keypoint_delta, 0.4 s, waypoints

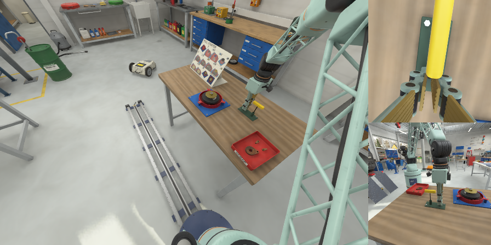R 469 655 673, 0 100 0, -86 0 -51, 8. Base. Camera 697, 0 78 62, 100 0 0

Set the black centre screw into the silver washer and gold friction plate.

R500495500493500496506500504 B500500500
